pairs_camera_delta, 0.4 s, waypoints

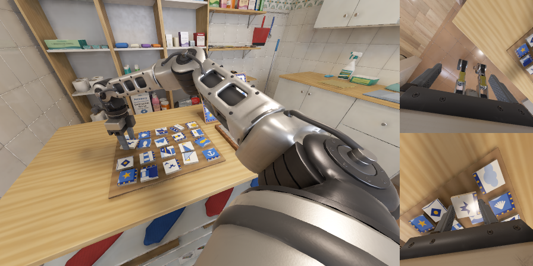R -287 35 540, 0 81 58, -4 -58 81, 54. L -354 113 90, 0 81 58, 62 -46 64, 110. Base. Head -52 36. Camera 390, 0 -81 -58

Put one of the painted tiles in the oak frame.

R: position x=+129 y=-43 z=+28 rotation rx=-0.2 ry=-4.4 rz=-3.3 grip=-9 | L: position x=+0 y=+0 z=+0 | base forward=+0 left=+0 turn_left=+0.0
